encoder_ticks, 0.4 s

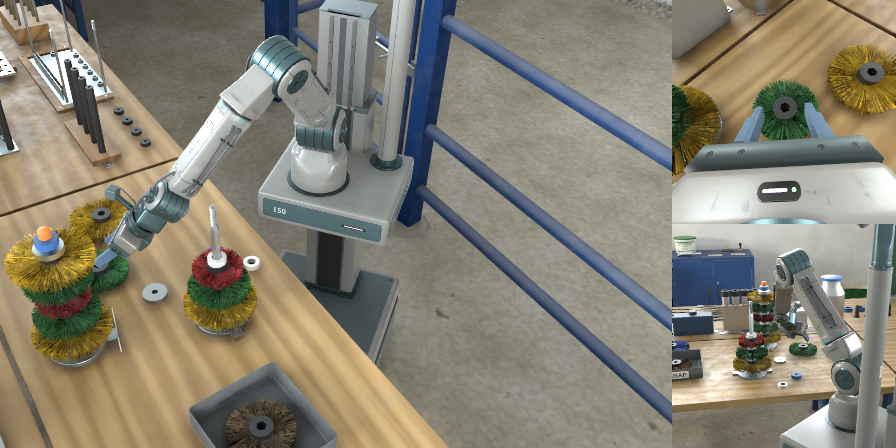R joints -2 36 -31 108 -54 25 -73, 544 -329 883, 13 -69 -71, -98 -18 0, 59. Torso joints 441. Base. Camera 1478 436 1944, -73 -20 -65, -30 95 5
2021,2463,1700,3277,1432,2332,1220,59,441,0,0,2048

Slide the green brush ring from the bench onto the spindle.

2042,2527,1685,3254,1417,2280,1249,59,441,0,0,2048
